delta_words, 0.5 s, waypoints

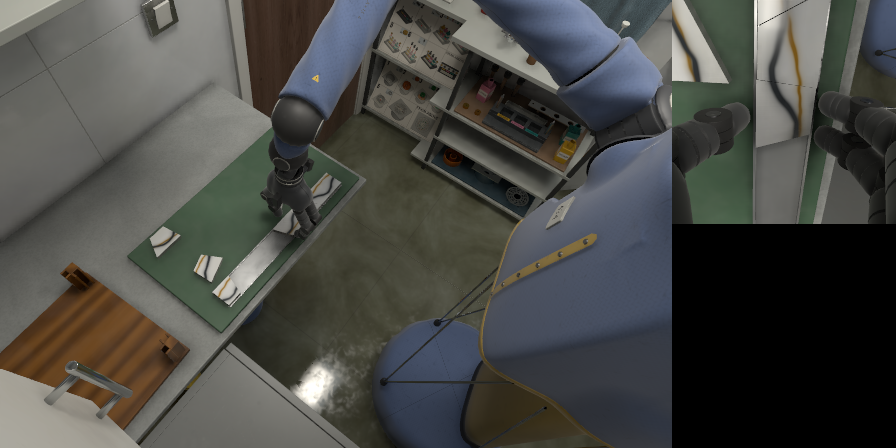R -37 936 540, 0 100 0, 81 0 -58, 54, tips 0 -39 176, 15 37 178, -15 37 178. Base. Camera 985, 7 87 49, 100 -8 0

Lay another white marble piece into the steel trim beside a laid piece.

R left 31 up 12 away 65 ccw 19 open 14t500493500i500507500m500507500 B500500500
